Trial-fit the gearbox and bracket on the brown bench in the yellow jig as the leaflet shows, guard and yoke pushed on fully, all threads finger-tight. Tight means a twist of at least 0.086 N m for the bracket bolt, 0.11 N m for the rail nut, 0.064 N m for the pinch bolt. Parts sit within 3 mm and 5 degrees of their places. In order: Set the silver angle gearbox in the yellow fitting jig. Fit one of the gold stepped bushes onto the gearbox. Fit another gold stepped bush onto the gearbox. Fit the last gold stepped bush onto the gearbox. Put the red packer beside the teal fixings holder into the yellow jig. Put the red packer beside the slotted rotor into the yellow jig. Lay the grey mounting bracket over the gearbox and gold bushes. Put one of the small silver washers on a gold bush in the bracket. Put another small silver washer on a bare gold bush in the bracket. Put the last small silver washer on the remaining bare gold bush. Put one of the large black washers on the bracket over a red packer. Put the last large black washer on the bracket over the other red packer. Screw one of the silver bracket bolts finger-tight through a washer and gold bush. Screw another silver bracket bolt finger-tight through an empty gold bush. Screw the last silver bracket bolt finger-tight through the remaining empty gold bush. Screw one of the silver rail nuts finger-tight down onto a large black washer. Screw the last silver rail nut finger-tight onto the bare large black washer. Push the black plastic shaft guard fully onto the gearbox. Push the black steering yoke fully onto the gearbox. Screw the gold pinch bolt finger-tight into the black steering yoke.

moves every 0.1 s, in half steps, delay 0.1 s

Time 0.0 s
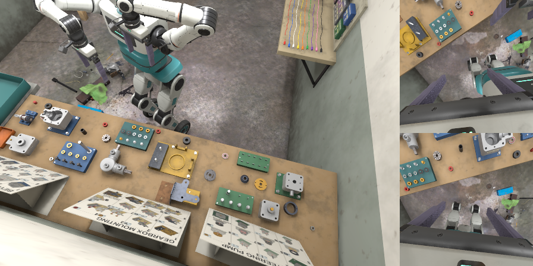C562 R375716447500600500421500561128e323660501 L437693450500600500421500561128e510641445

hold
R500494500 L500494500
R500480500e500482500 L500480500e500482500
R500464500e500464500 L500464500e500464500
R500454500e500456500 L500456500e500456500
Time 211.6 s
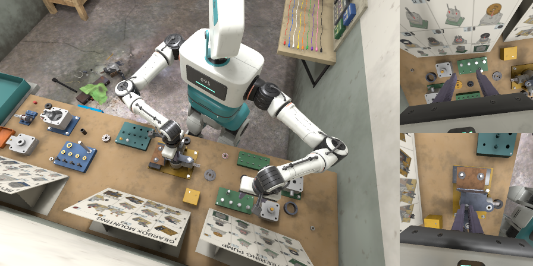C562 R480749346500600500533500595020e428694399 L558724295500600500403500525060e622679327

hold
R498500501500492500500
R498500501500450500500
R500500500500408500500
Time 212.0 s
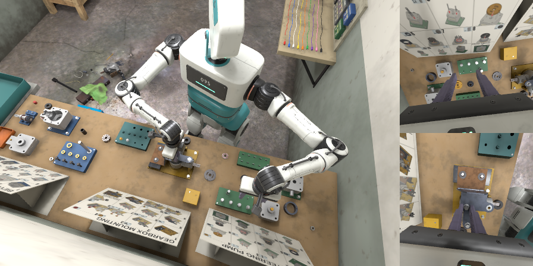C562 R480749346500600500526500597020e428694399 L558724295500600500403500525060e622679327

R500500500500388500500
R500500500500384500500e499486498
R500500500500384500500
R499500498500384500500
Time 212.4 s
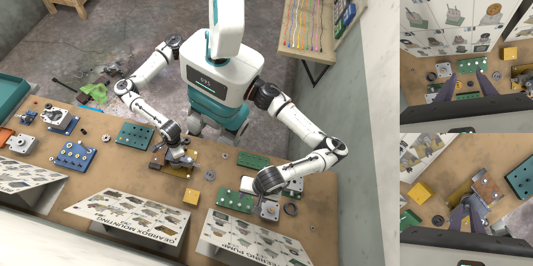C562 R480749346500600500446500584020e428692399 L558724295500600500403500525060e622679327

R498500501500384500500
R498500501500384500500
R500500500500384500500e501486497
R500500500501384502500
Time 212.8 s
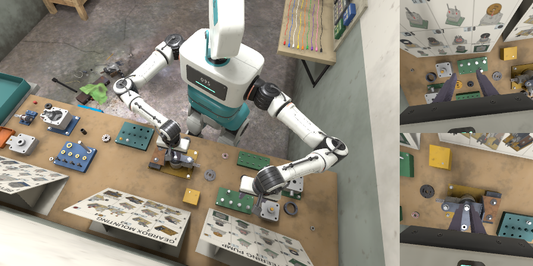C562 R480749346500600500401500512020e427691399 L558724295500600500403500525060e622679327

R500500500500386500500
R500500500500384500500
R500500500500384500500
R500500500500384500500
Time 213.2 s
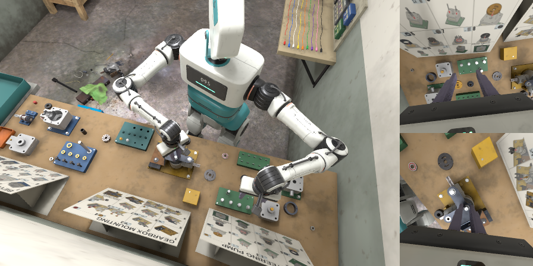C562 R480749346500600500427500432020e427689399 L558724295500600500403500525060e622679327

R500500500500384500500e498492501
R500500500500384500500
R500500500500384500500
R502502499500384500500
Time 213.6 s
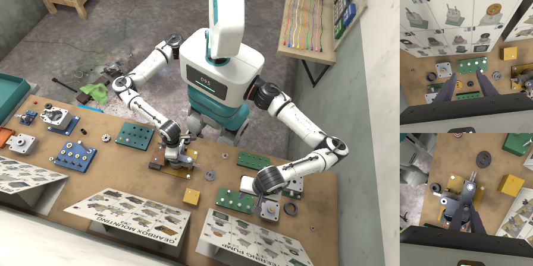C562 R480749346500600500505500400020e427688399 L558724295500600500403500525060e622678327

R500500500500384500500e498492501
R500500500500384500500
R500500500500384500500
R500500500500384500500
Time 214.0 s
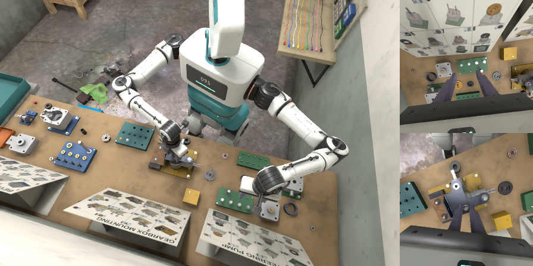C562 R480749346500600500580500440020e427687399 L558724295500600500403500525060e622678327

R500500500500384500500
R500500500500392500500e497494502
R500500500500434500500
R500498500500476500500
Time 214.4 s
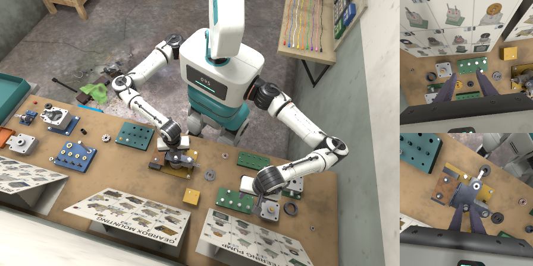C562 R480749346499600500599501516020e427687399 L558724295500600500403500525060e622679327

hold
R500500500
R499502498500502500480
hold
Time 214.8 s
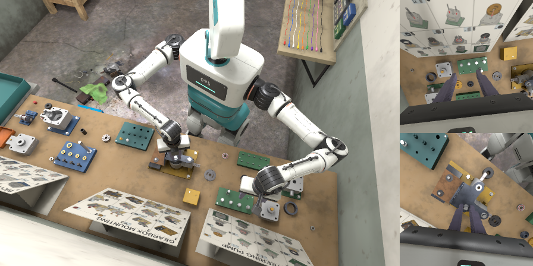C562 R480749346499600500598501520020e427686399 L558724294500600500403500525060e622679327

R500500500
hold
hold
hold
R501500502500508500500
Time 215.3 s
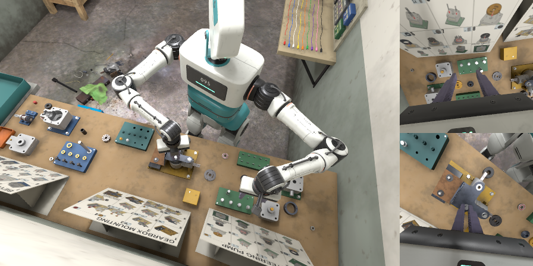C562 R480749346499600500598501519011e427686399 L558724294500600500403500525060e622679327

R501500502500548500500
R501500502499592498500
R501500502499612498500e498498501
R503500501500616500500
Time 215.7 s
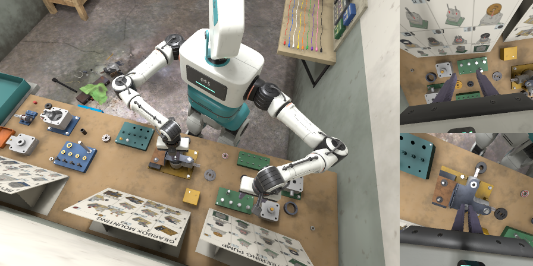C562 R480749346500600500599500485011e427687399 L558724294500600500403500525060e622679327

R504500502500618500500
R504500502500618500500
R504500500499616498500
R504500500499616498500e502504499
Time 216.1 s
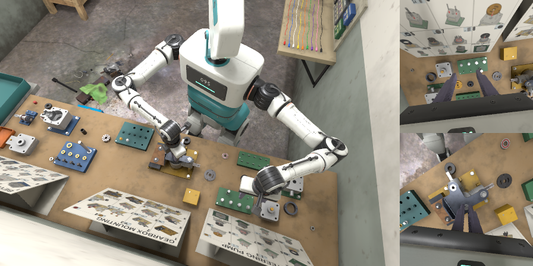C562 R479749346499600500551500414011e427687399 L558724294500600500403500525060e622679327

R504500500499618498500
R504500500499618498500
R506500498499616498500e502506499
R505500497499616498500
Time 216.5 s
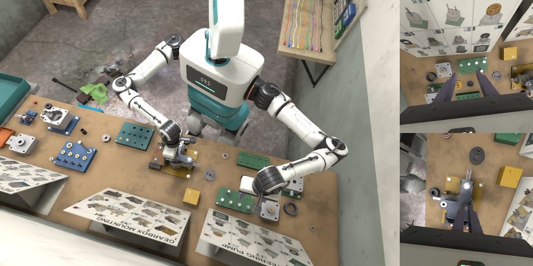C562 R479749346499600500467500406011e427689399 L558724295500600500403500525060e622679327

R505500497497616499500
R505500497497618499500e502504499
R504500495499618498500
R504500495499616498500
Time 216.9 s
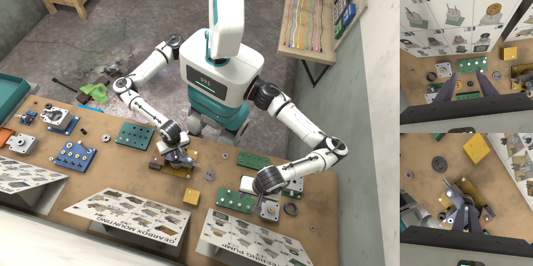C562 R479749346499600500407499464011e427690399 L558724295500600500403500525060e622679327

R502500496497616499500
R502500496497618499500e502504499
R501500494497618499500
R500500496498618501500
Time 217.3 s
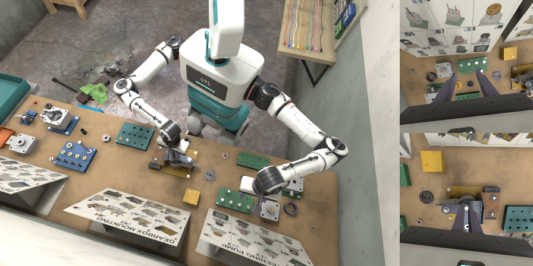C562 R480749346500600501412499548011e428691399 L558724295500600500403500525060e622679327

R500500496498618501500
R501500497498618501500e502504499
R501500497497616499500
R499500498497608499500
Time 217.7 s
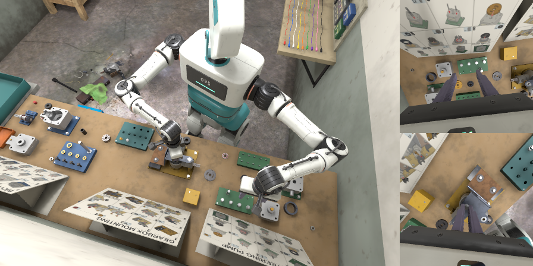C562 R480749346500600501481499598011e428693398 L558724295500600500403500525060e622679327

R499500498500568500500
R499500498500524500500
R500500500500504500500
hold
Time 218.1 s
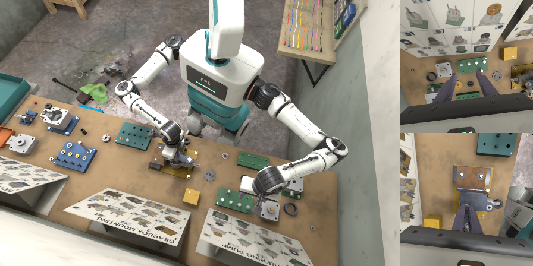C562 R480749346500600500533500595011e428694399 L558724295500600500403500525060e622679327

R500500500500500500510
R500500500500500500509
hold
hold
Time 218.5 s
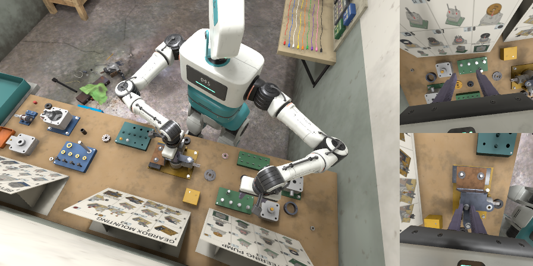C562 R480749346500600500533500594021e428694399 L558724295500600500403500525060e622679327

R500500500500492500500
R500500500500452500500
R500500500500408500500
R500500500500388500500e497484499
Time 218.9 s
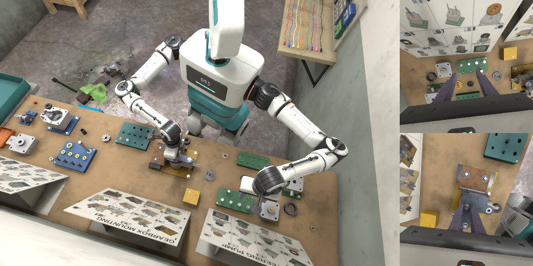C562 R480749346500600500509500600020e428694399 L558724295500600500403500525060e622679327

R500500500500384500500
R500500500500384500500
R500500500500384500500
R498500501500384500500
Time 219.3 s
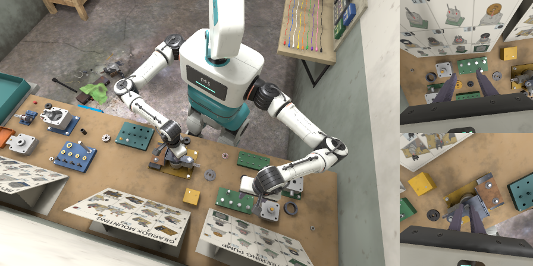C562 R480749346500600500430500571020e428692399 L558724295500600500403500525060e622679327

R498500501500384500500e497490502
R500502500500384500500
R502502499501384502500
R500500500501384502500
